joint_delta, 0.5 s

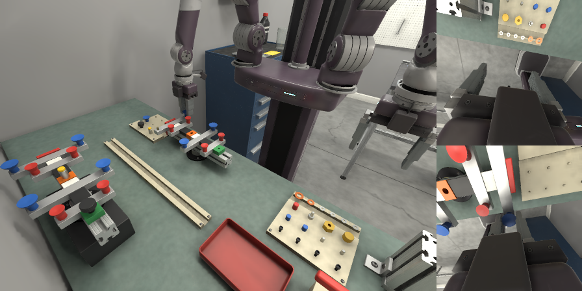R joints 14 16 39 108 0 17 -15, 358 -263 107, 0 0 -100, 1 -100 0, 29. L joints 35 5 27 112 0 36 -34, 320 370 219, 0 1 -100, 0 -100 -1, 94. Torso joints 741. Base. Camera 837 317 501, -61 -51 -61, -66 75 3

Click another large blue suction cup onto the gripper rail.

R500518508489500485500471 L498501499499499502503500 B500500500
